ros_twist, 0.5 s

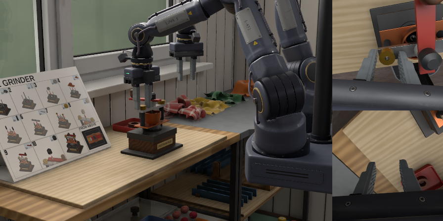R 454 -139 234, 0 0 -100, 67 74 0, 36. L 511 99 175, 0 0 -100, -41 -91 0, 33. Base. Camera -208 1578 520, 39 -90 -22, -92 -40 0

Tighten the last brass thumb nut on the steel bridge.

right_twist: {linear: {x: 0.000, y: 0.000, z: 0.000}, angular: {x: 0.00, y: 0.00, z: 0.00}}
right_gripper: {position: 0.036}
left_twist: {linear: {x: 0.000, y: 0.001, z: 0.000}, angular: {x: 0.00, y: -0.01, z: 0.67}}
left_gripper: {position: 0.000}
cmd_vel: {linear: {x: 0.000, y: 0.000}, angular: {z: 0.000}}
